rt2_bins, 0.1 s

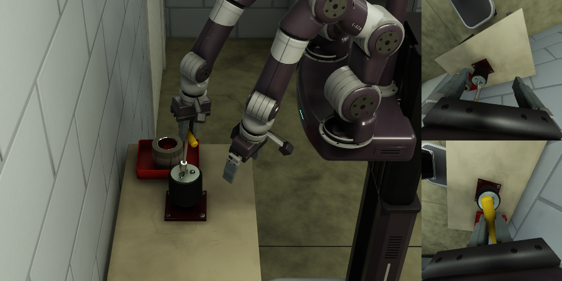R 450 36 295, 12 -7 -99, 90 44 7, 19. L 311 202 326, 18 -22 -96, 61 79 -6, 94. Base. Camera 385 1450 1367, 0 -79 -61, -100 0 0

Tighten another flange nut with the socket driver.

0 128 129 125 128 128 131 255 128 128 128 128 128 128 0 128 128 128
